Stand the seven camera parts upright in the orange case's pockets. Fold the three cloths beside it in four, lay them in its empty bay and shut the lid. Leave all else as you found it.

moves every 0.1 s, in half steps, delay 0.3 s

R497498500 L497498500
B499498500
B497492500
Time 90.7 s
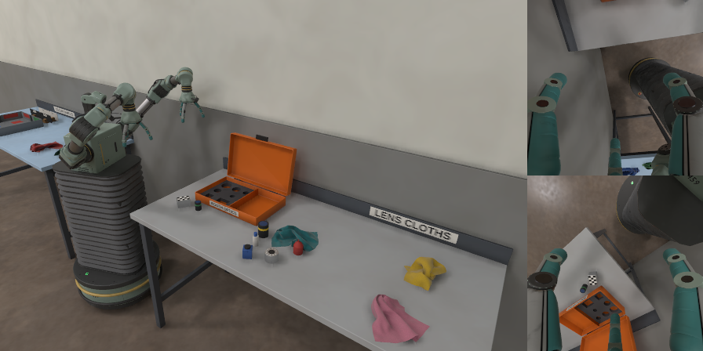C527 R339661676500600500527500596142t500418647i571541647m429541647e305630622 L396655758500600500473500404142t500582647i571459647m429459647e347623802

B495483500
B492475500
B490467500
B487459500
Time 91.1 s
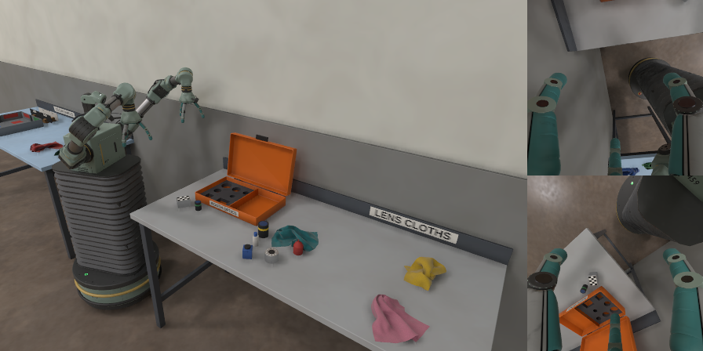C527 R338661674499600500527501596142t500418647i571541647m429541647e303630619 L394655756500600499474499404142t500582647i571459647m429459647e345623799

B485452500
B483447500
B482442499
B481438499
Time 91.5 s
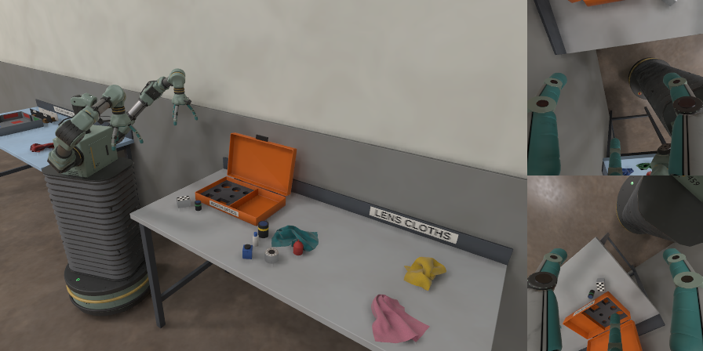C527 R328661658500600500527500596142t500418647i571541647m429541647e293630604 L384655740500600500473500404142t500582647i571459647m429459647e335622784

B479435500
B479433500
B478431500
B479431499
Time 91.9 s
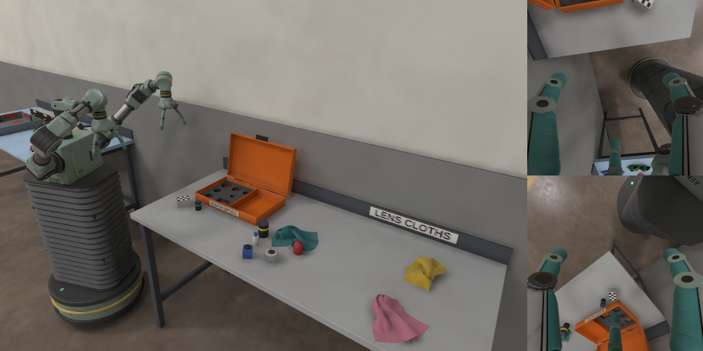C527 R313661635500600500527500596142t500418647i571541647m429541647e278630581 L370655718500600500473500404142t500582647i571459647m429459647e321623761

B479433499
B480436500
B480439500
B482443500
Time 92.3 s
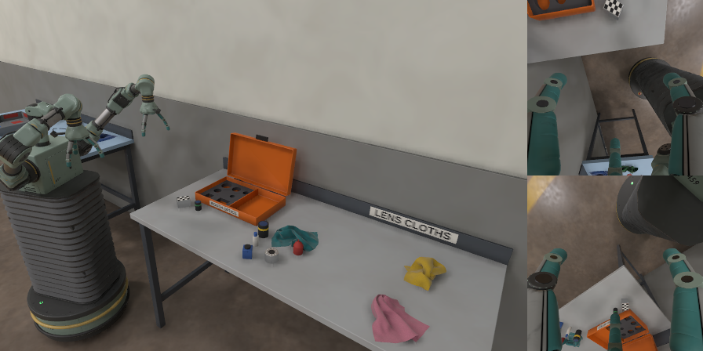C527 R296661609500600500527500596142t500418647i571541647m429541647e262630556 L353655691500600500473500404142t500582647i571459647m429459647e304623735

B484448500
B486454500
B487461500
B490469500
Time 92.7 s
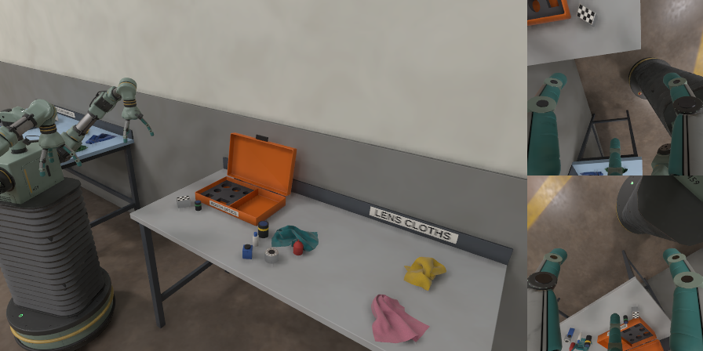C527 R282661588500600500527500596142t500418647i571541647m429541647e248630534 L339655670500600500473500404142t500582647i571459647m429459647e290623714

B493477500
B495485499
hold
hold
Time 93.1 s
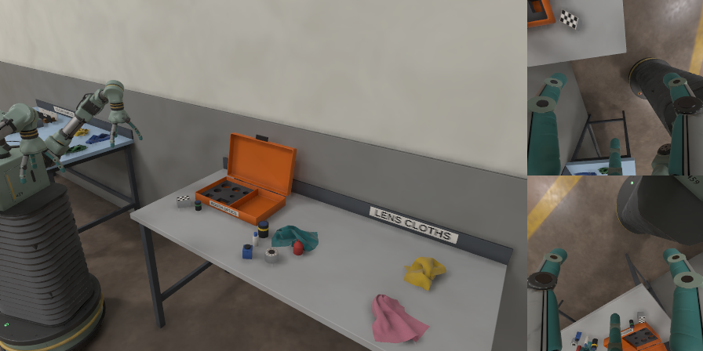C527 R274661575500600500527500596142t500418647i571541647m429541647e240630522 L330655657500600500473500404142t500582647i571459647m429459647e282623702

hold
hold
hold
hold
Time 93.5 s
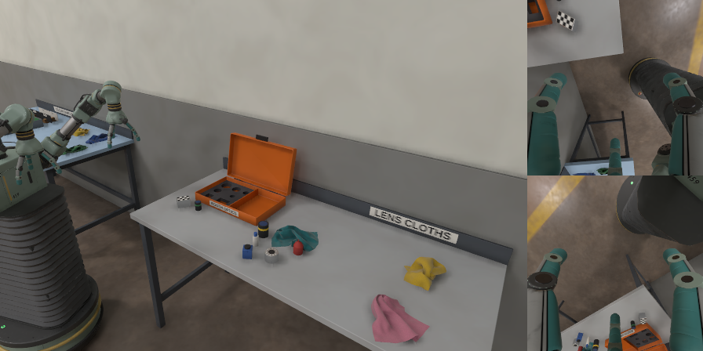C527 R273661575500600500527500596142t500418647i571541647m429541647e238630521 L330655656500600500473500404142t500582647i571459647m429459647e281623700

B500499501
B501497505
B503493511
B506488517
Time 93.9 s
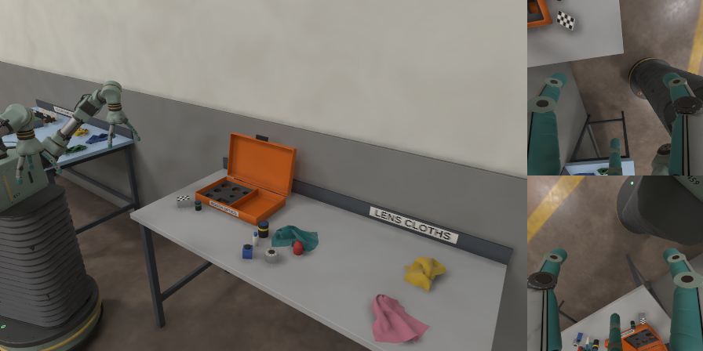C527 R273661574500600500527500596142t500418647i571541647m429541647e238630520 L330655656500600500473500404142t500582647i571459647m429459647e281623700

B508483523
B509479529
B511475536
B513471541
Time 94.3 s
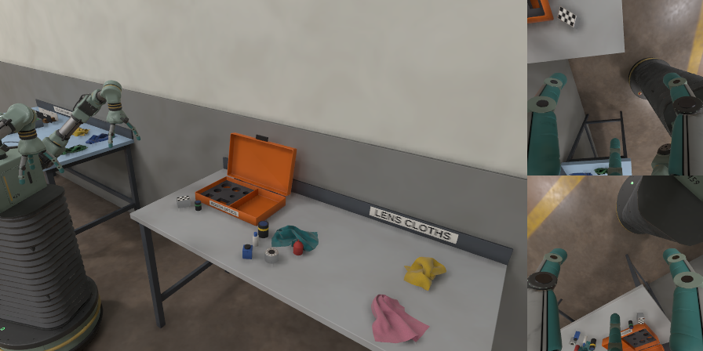C527 R277661574500600500523500597142t500418647i571541647m429541647e244630518 L329655658500600500478500403142t500582647i571459647m429459647e279623699

B515467547
B517464552
B519461557
B520457561
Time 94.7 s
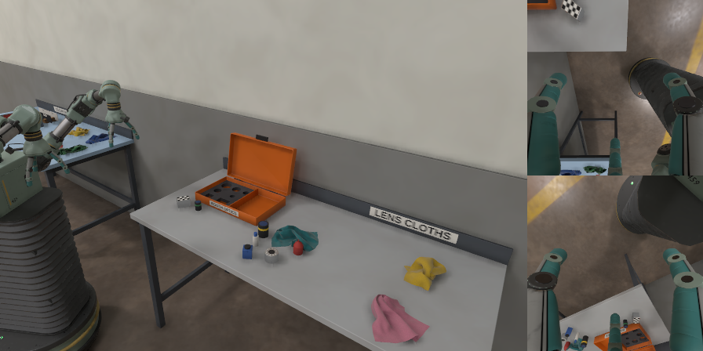C527 R284661571500600500511500599142t500418647i571541647m429541647e259630511 L327655661500600500489500401142t500582647i571459647m429459647e272623695

B522454565
B523452569
B525450573
B526447577
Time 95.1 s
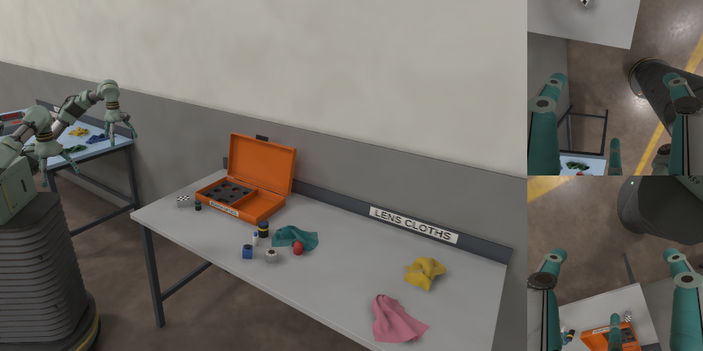C527 R298661568500600500493500600142t500418647i571541647m429541647e283630505 L323655664500600500507500400142t500582647i571459647m429459647e263623689

B527445580
B528444582
B529442584
B530441585
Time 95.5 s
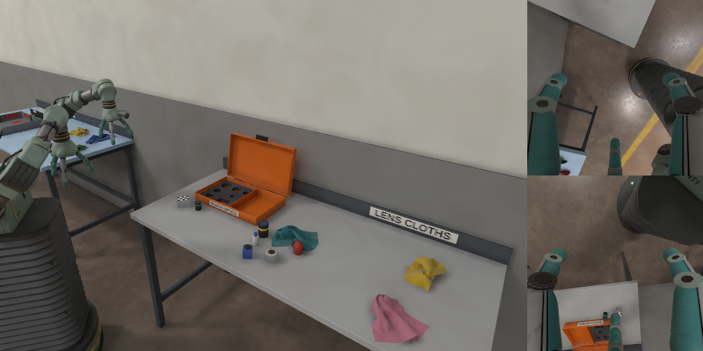C527 R314661568500600500471500596142t500418647i571541647m429541647e314630504 L318655668500600500529500404142t500582647i571459647m429459647e253623679

B530440586
B530440587
B531440588
B531440588
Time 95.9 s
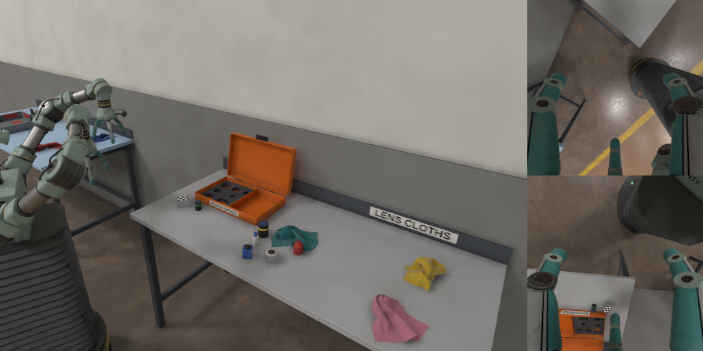C527 R332661573500600500448500585142t500418647i571541647m429541647e348630511 L311655670500600500552500415142t500582647i571459647m429459647e246623665

B530441587
B529441585
B529442584
B529444582
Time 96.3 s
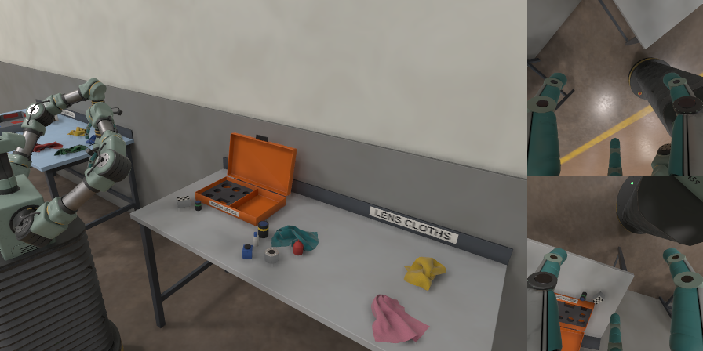C527 R349661583500600500428500569142t500418647i571541647m429541647e380630527 L303655671500600500573500431142t500582647i571459647m429459647e242623649

B528445580
B526447577
B525449573
B524452569
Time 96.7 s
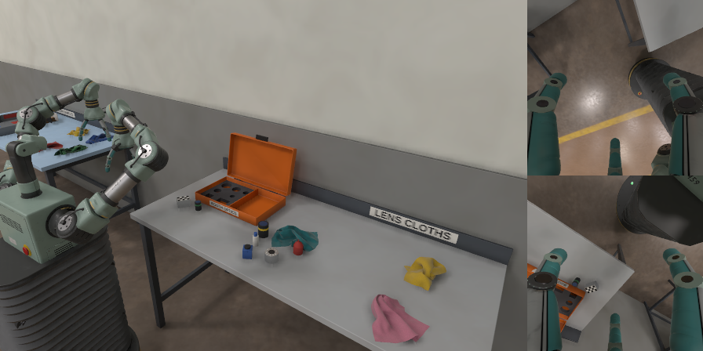C527 R362661595500600500413500549142t500418647i571541647m429541647e406630549 L296655670500600500587500451142t500582647i571459647m429459647e242623634

B522455566
B520458562
B519460557
B517463552
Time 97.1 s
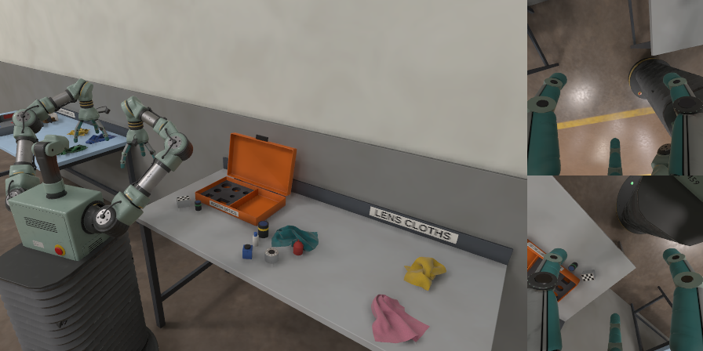C527 R371661609500600500405500530142t500418647i571541647m429541647e423630572 L291655668500600500595500470142t500582647i571459647m429459647e245623621

B515467547
B513471541
B511475536
B509479530
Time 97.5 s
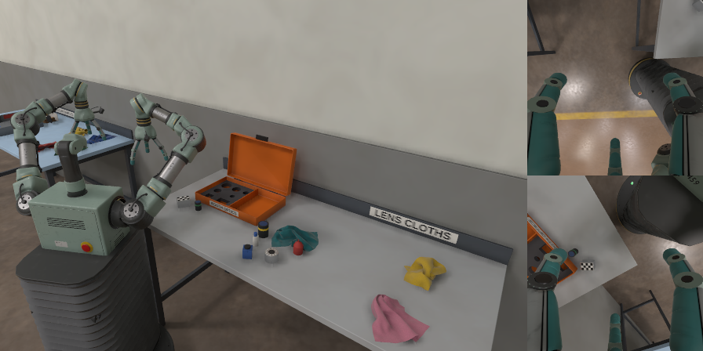C527 R375661620500600500401500515142t500418647i571541647m429541647e432630592 L287655666500600500599500485142t500582647i571459647m429459647e249623612

B507483524
B506488517
B504492511
B502496505
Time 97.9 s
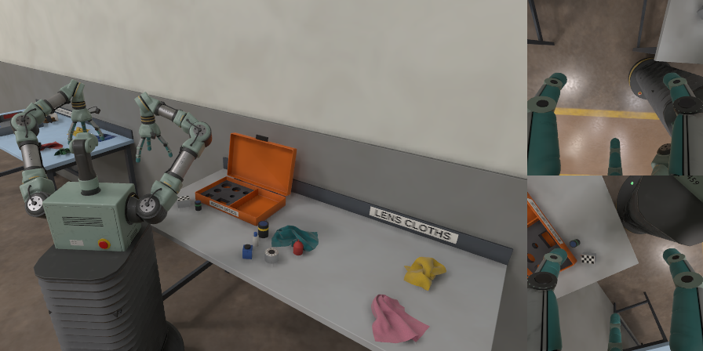C527 R377661626500600500400500506142t500418647i571541647m429541647e436630604 L284655664500600500600500495142t500582647i571459647m429459647e252623607

R497498498
hold
hold
hold
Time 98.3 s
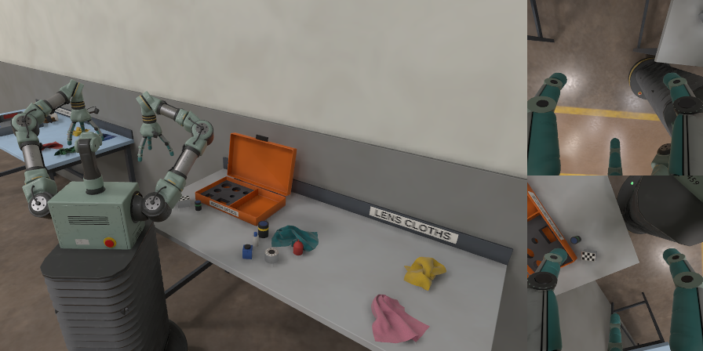C527 R377661628500600500400500504142t500418647i571541647m429541647e437630607 L284655664500600500600500497142t500582647i571459647m429459647e253623606

hold
R503502500500496500500t500507500i494497500m506497500
R504506501500492500500t500512500i490494500m510494500
R506516505500484500500t500511500i490494500m510494500
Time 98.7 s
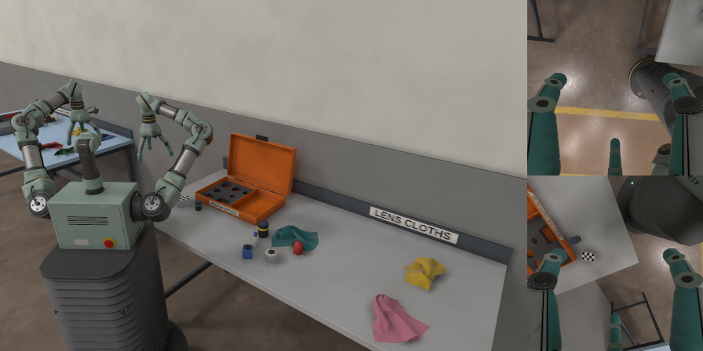C527 R377661628500600500400500504142t500418647i571541647m429541647e437630607 L284655664500600500600500497142t500582647i571459647m429459647e253623606

R510524510500478500500t500509499i491495499m509495499
R512536517500468500500t500506500i491495500m509495500
R514544521500462500500t500505500i490495500m510495500
R516550525500456500500t500505500i491495500m509495500
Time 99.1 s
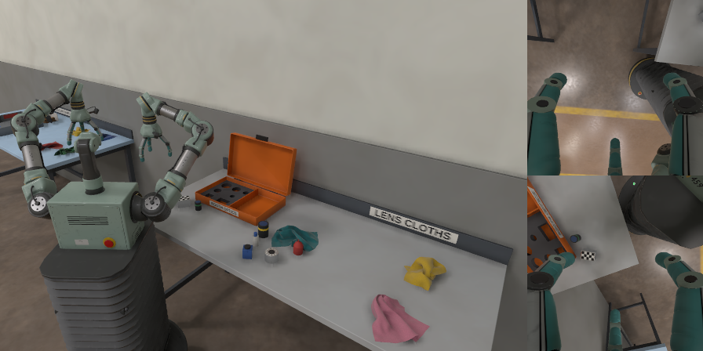C527 R377663629500600500400500497121t500431647i559534647m441534647e438631608 L284655664500600500600500497142t500582647i571459647m429459647e253623606

R516552525502452501500t500507500i496498500m504498500
R517554527502452501500t500508500i497498500m503498500
R518554525500452500500t500499500i496498500m504498500
R518554525500452500500t500507501i484490499m516490499
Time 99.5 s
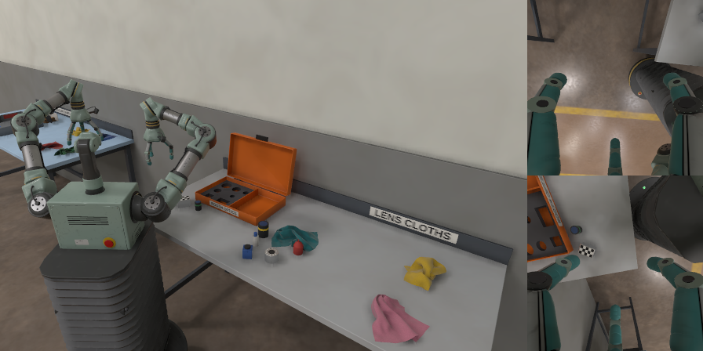C527 R380670633500600500403500475101t500438647i549529647m451529647e441636610 L284655664500600500600500497142t500582647i571459647m429459647e253623606

R518554525500450500500t500503500i499499500m501499500
R517554527500450500500t500505500i498499500m502499500
R517554527502452501500t500500499i508504500m492504500
R517554527500452500500
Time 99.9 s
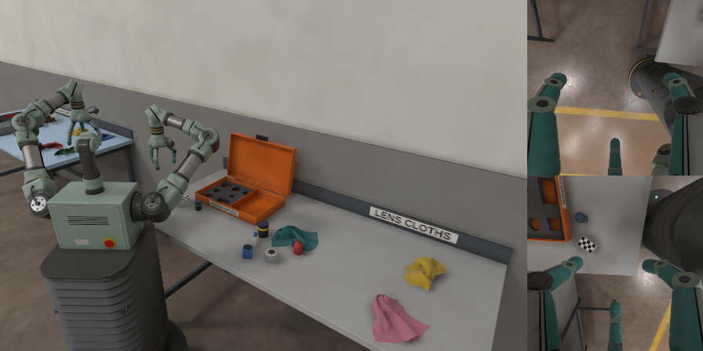C527 R382678637500600500411500454086t500443647i541524647m459524647e443640611 L284655664500600500600500497142t500582647i571459647m429459647e253623606

R517554527500452500500i504502500m496502500
R519554528501452498500
R517554527503452500500
R517554527502452501500
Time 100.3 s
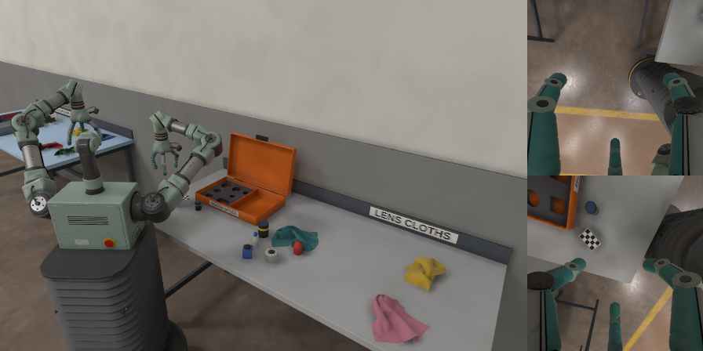C527 R385688642500600499429499430093t500445646i547527647m453527647e446646613 L284655664500600500600500497142t500582647i571459647m429459647e253623606

R517554527502450501500
R519554528500452500500
R519554528500452500500
R517554527500452500500
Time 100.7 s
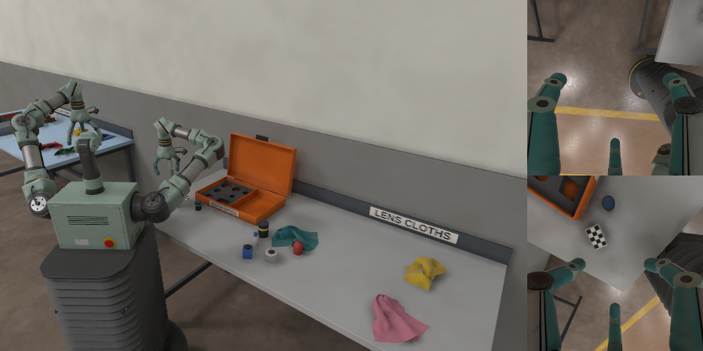C527 R387696646500600500447500415094t500445646i547527647m453527647e448649613 L284655664500600500600500497142t500582647i571459647m429459647e253623606

R517554527500452500500
R517554527500450500500
R517554527503450500500
R517554527503452500500
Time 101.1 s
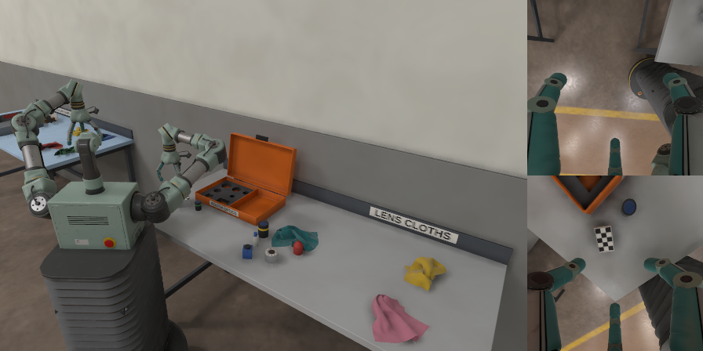C527 R390706651500600499474499403094t500445646i547527647m453527647e450655615 L284655664500600500600500497142t500582647i571459647m429459647e253623606

R518554525503452500500
R517554527500452500500
R516552525500454500500
R515546522500458500500
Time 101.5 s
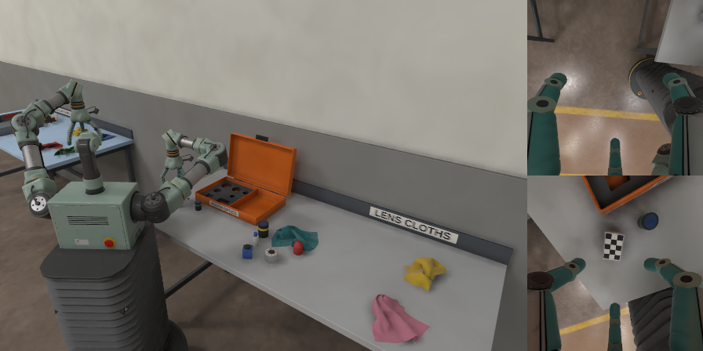C527 R393714655500600500500500400094t500445646i547527647m453527647e451659616 L284655664500600500600500497142t500582647i571459647m429459647e253623606

R513540518500464500500
R510528513500472500500
R508520509502480501500
R503510505
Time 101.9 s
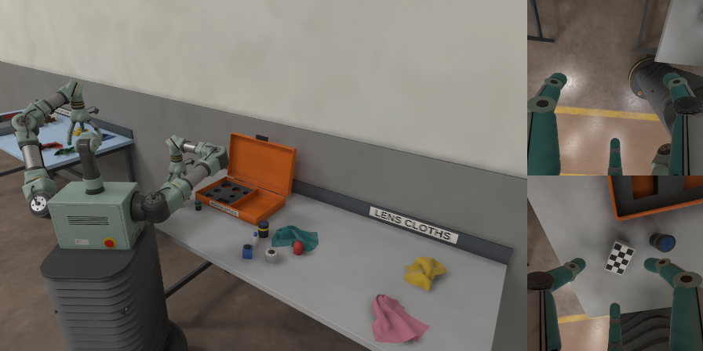C527 R395722659500600500524500403094t500445646i547527647m453527647e451663617 L284655664500600500600500497142t500582647i571459647m429459647e253623606

hold
hold
hold
hold
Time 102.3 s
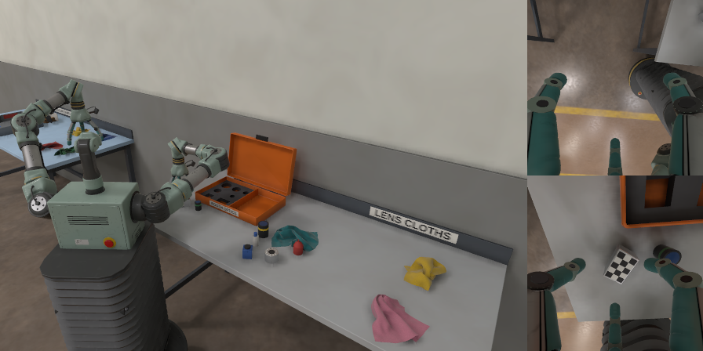C527 R396725661500600500532500405094t500445646i547527647m453527647e452665617 L284655664500600500600500497142t500582647i571459647m429459647e253623606

hold
R499496494
R499494494
hold
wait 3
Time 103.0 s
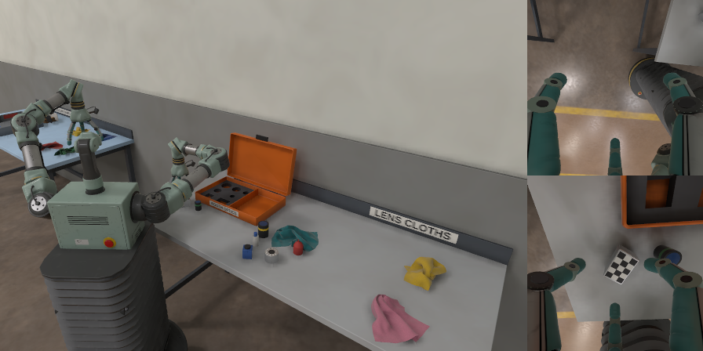C527 R396725661500600500532500405094t500445646i547527647m453527647e452665617 L284655664500600500600500497142t500582647i571459647m429459647e253623606

R500508497
R501518498
R501532498
R501542498498500499500
R501550498
R501552498
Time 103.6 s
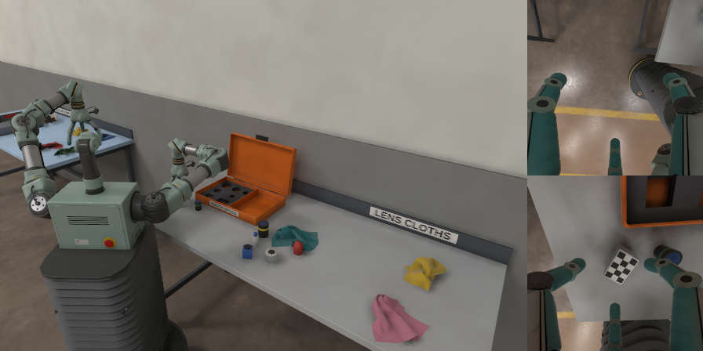C527 R396727661500600500532500405094t500445646i547527647m453527647e452666617 L284655664500600500600500497142t500582647i571459647m429459647e253623606

R501546498
R501538498
R500524497
R500512497
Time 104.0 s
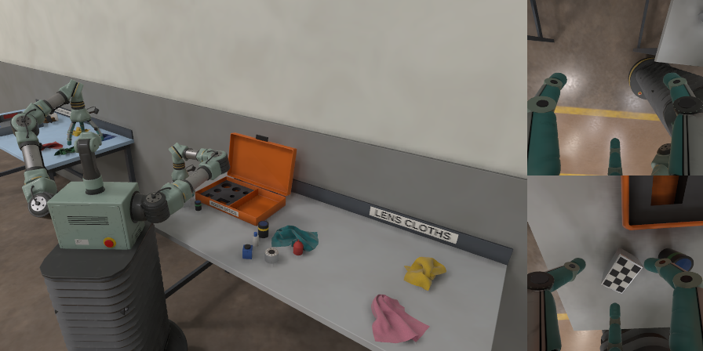C527 R397734661500600499532499405094t500445646i547527647m453527647e452670618 L284655664500600500600500497142t500582647i571459647m429459647e253623606

hold
Rt500505500i496498500m504498500
Rt500506500
Ri496498500m504498500
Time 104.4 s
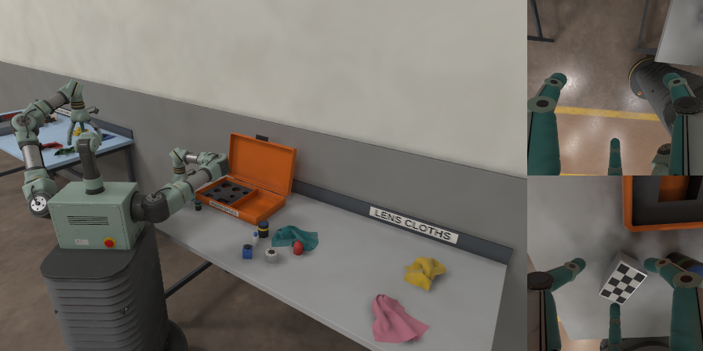C527 R397738661500600499532499405094t500445646i547527647m453527647e452672618 L284655664500600500600500497142t500582647i571459647m429459647e253623606

Rt500505500i496498500m504498500
Rt500505500i496498500m504498500
Rt500505500i496498500m504498500
Rt500505500i500500499m504498500
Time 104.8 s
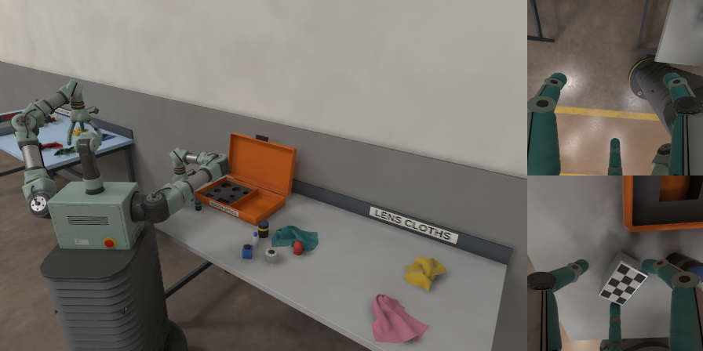C527 R397739661500600499532499405085t500450646i544525647m456525647e452672618 L284655664500600500600500497142t500582647i571459647m429459647e253623606

Rt500505500i501500500m504497500
Rt500505500m504497500
Rt500505500m500500499
Rt500505500m499501500
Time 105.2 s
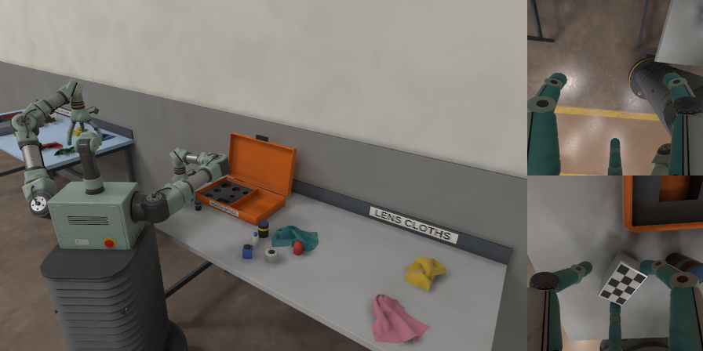C527 R397739661500600499532499405077t500456646i543524647m460523647e452672618 L284655664500600500600500497142t500582647i571459647m429459647e253623606

Rt500505500m499501500
Rt500505500
Rt500505500
Rt500505500i500501500
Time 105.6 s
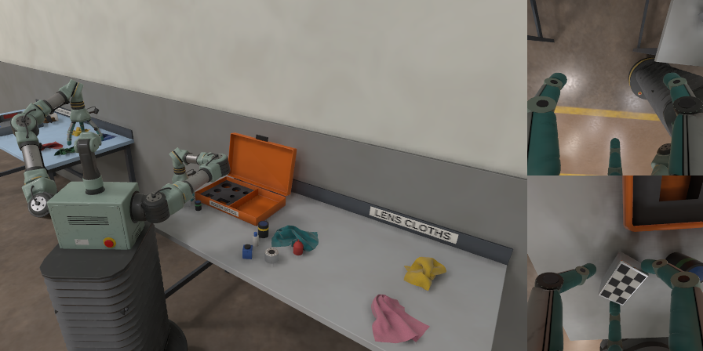C527 R397739661500600499532499405073t500462646i544525647m460522647e452672618 L284655664500600500600500497142t500582647i571459647m429459647e253623606

Rt500505500
Rt500505500
Rt500505500
Rt500505500
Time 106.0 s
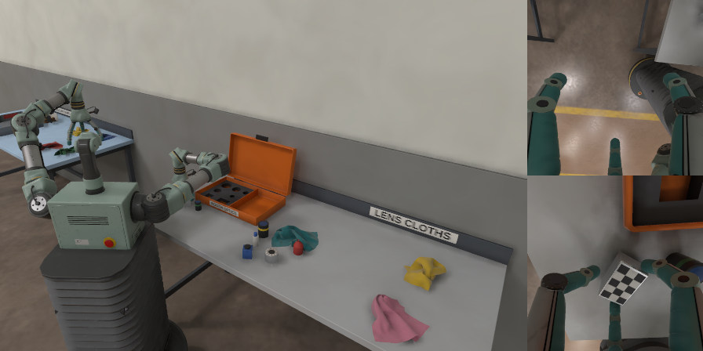C527 R397739661500600499532499405069t500469646i544525647m460523647e452672618 L284655664500600500600500497142t500582647i571459647m429459647e253623606

Rt500505500
Rt500505500
Rt500504500
Rt500504500
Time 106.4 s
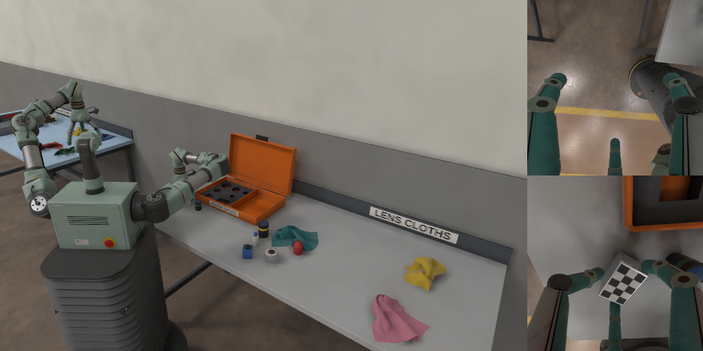C527 R397739661500600499532499405065t500475646i544525647m460523647e452672618 L284655664500600500600500497142t500582647i571459647m429459647e253623606

Rt500504500
Rt500504500
Rt500501500i499499500m501500500
Rt500506497i490494499m510495498
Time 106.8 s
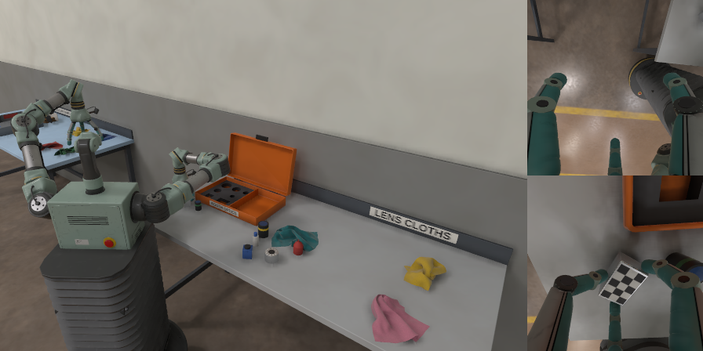C527 R397739661500600499532499405061t500481647i544525647m460523647e452672618 L284655664500600500600500497142t500582647i571459647m429459647e253623606

Rt500512494i481489497m519489496
Rt500516491i476486494m524487493
Rt500515492i477488494
hold
Rt500512495i477491495
hold
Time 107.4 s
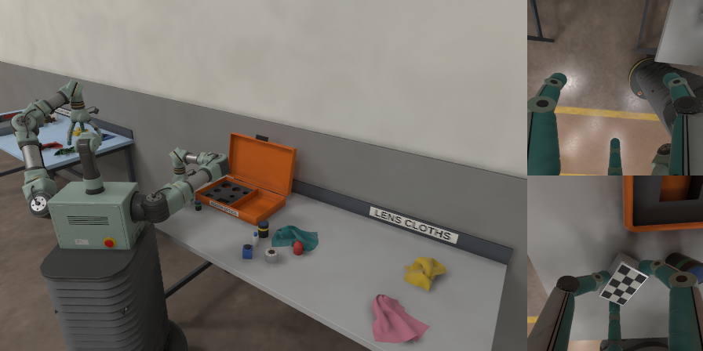C527 R397739661500600499532499405054t500484645i541522647m463520646e452672618 L284655664500600500600500497142t500582647i571459647m429459647e253623606

hold
R500488497
R500476497
R500454497
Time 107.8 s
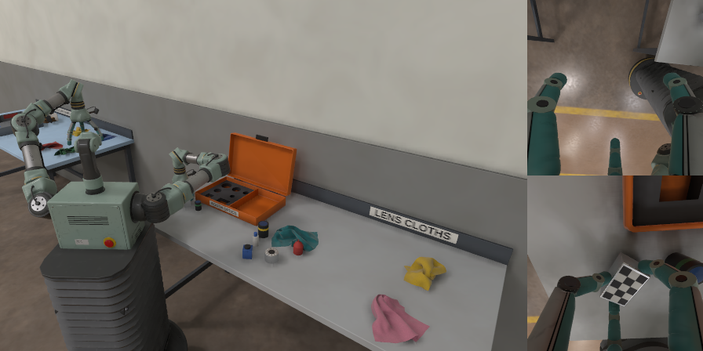C527 R397739661500600499532499405053t500485645i541522646m463520646e452673618 L284655664500600500600500497142t500582647i571459647m429459647e253623606

R500432497
R500414497t500511494i477490494m523491493
R502408497501502498500
R512414497501506498500
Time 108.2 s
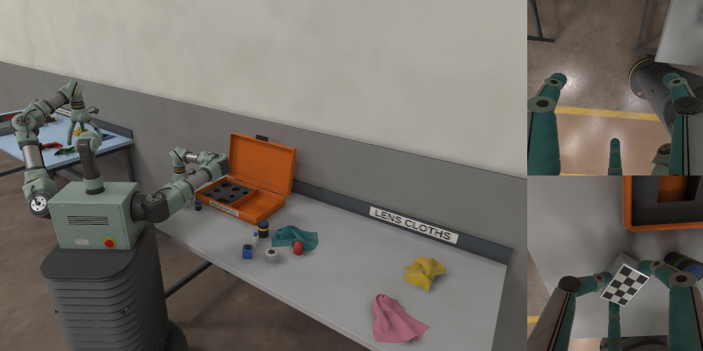C527 R397735661500600499532499405053t500486645i541522646m463519646e452670618 L284655664500600500600500497142t500582647i571459647m429459647e253623606

R525426497500512500500
R544446497500522500500t500510495i476491494m524491493
R561464497500534500500
R575480496500542500500
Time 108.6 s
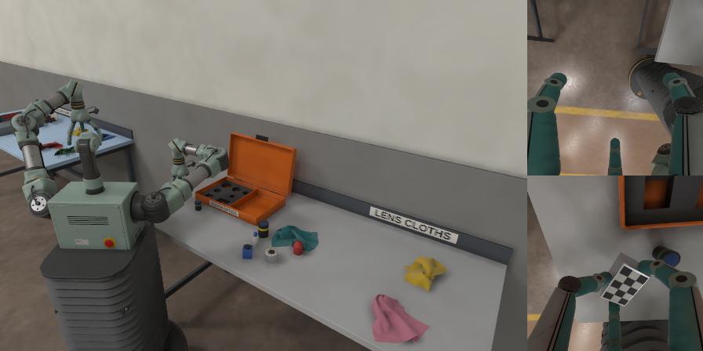C527 R397724661500600500531500405053t500486645i541522646m463520646e452664616 L284655664500600500600500497142t500582647i571459647m429459647e253623606

R585488496500546500500
R591494496500548500500
R591494496500548500500t500509495i476491494m524492493
R591496496500548500500
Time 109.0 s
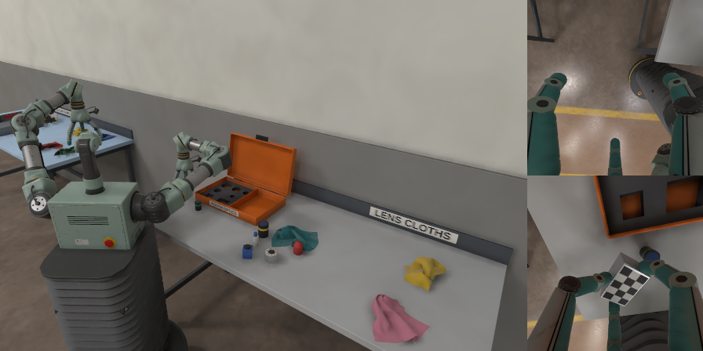C527 R407717661500600500514500401053t500486645i541522646m463520646e458661610 L284655664500600500600500497142t500582647i571459647m429459647e253623606

R591494496500548500500
R592496497501548498500
R592494497500548497500
R591494496500548500500t500509496i475492494m525493493
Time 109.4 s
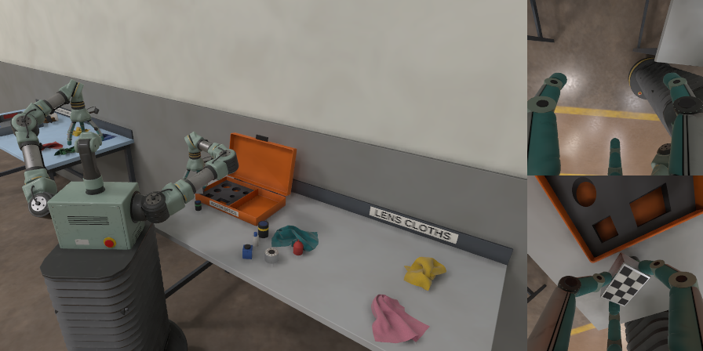C527 R421717661500600500488500401053t500486644i541522646m463520646e465663604 L284655664500600500600500497142t500582647i571459647m429459647e253623606

R589494497500548500500
R585496496500546500500
R578500496500544500500
R559504496501536498500
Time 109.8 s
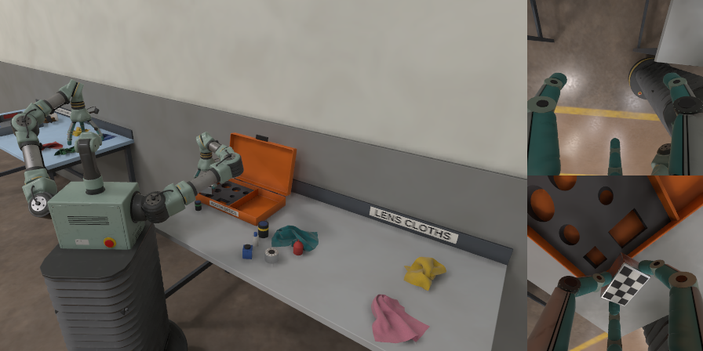C527 R436717660500600500463500407053t500486644i541522646m463520646e470664598 L284655664500600500600500497142t500582647i571459647m429459647e253623606

R544510497501528498500
R527520498
R517530498t500508497
R508536499
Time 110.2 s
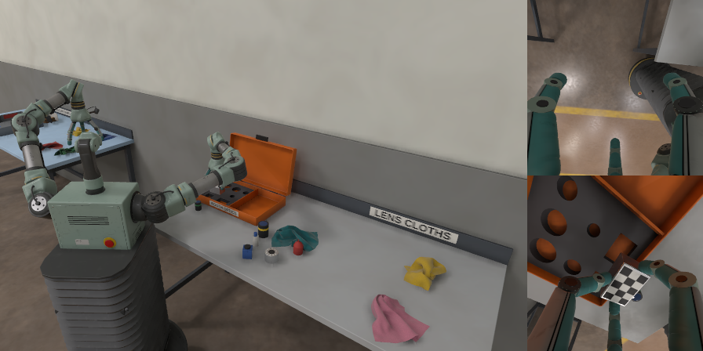C527 R447718660500600501444500417053t500486645i541522646m463520646e472666594 L284655664500600500600500497142t500582647i571459647m429459647e253623606

R502538497
R500534497i474492493m526493492
R498526496t500507496
R498516496
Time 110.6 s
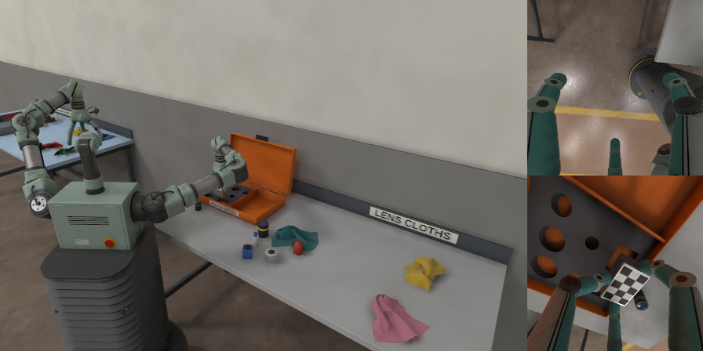C527 R451723660500600501439501421053t500486645i541522646m463520646e474669593 L284655664500600500600500497142t500582647i571459647m429459647e253623606

hold
Rm525493493
R498496499t500507497
Rm526493492
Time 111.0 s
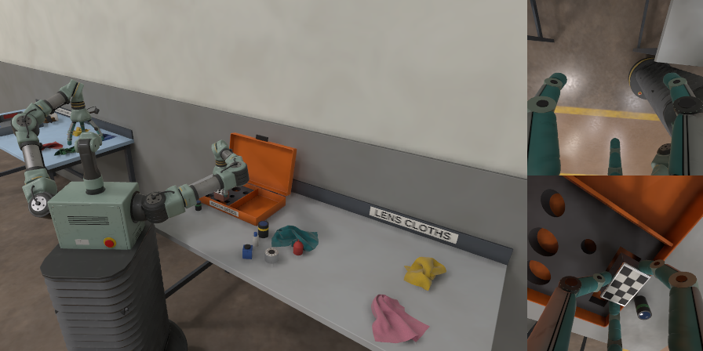C527 R451728660500600501439501421053t500486645i541522646m463520646e475671593 L284655664500600500600500497142t500582647i571459647m429459647e253623606

hold
R497496498499500502500i474493493
R498498499t500506497
R500502500495500503500
R503504500493500505500
